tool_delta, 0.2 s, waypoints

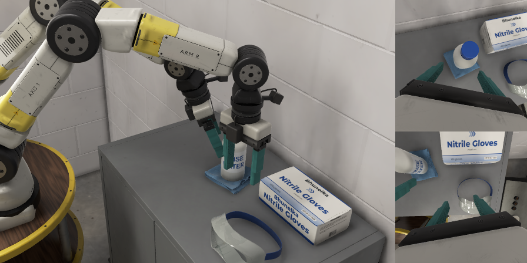R 112 659 905, 0 100 0, 69 0 -72, 70. L 67 716 1120, 38 93 3, 9 0 -100, 100. Camera 1736, 1 52 85, 100 -1 0

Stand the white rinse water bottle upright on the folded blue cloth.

R500500500500500500500 L468494463500500500500
